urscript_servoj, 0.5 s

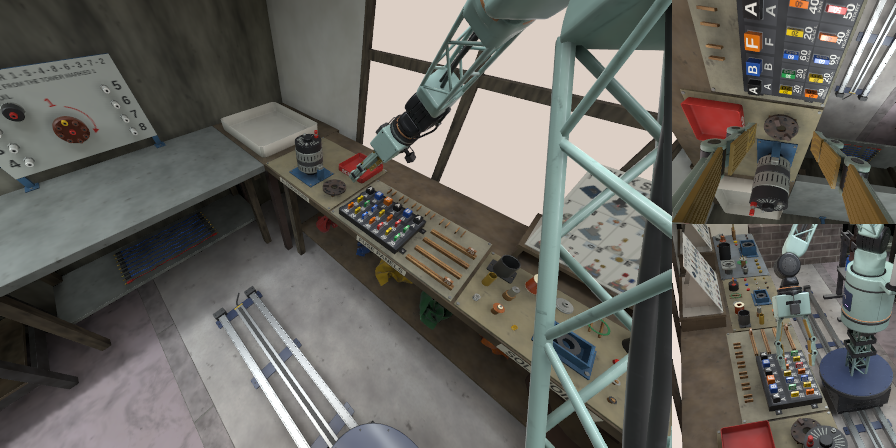R joints -42 41 96 52 31 89, 636 728 182, 0 54 -84, -100 0 0, 90. Torso joints 155. Base. Camera 35 266 711, 47 48 -74, 71 -70 0
servoj([-0.7330, 0.7074, 1.6721, 0.9084, 0.5343, 1.5576])
rq_move(124)
set_torso([0.155])
set_base([0.000, 0.000, 0.0000])

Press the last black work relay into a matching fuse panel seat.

halt
